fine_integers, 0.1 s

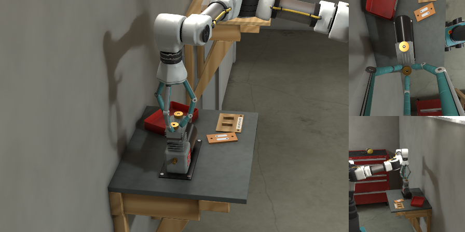R 639 29 979, 0 0 -100, -70 72 0, 32, tips 0 -22 199, 20 11 199, -19 12 199. Base. Camera 567 1456 1832, 4 -87 -50, -100 -3 -4
63938,2899,97933,-11827,29054,16,3193,0,-2215,19895,1976,1089,19928,-1912,1164,19875,0,0,0

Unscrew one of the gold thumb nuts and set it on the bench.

63856,2854,97936,-1040,31361,6,3266,0,-2271,19894,1983,1103,19922,-1964,1184,19871,4,3,0
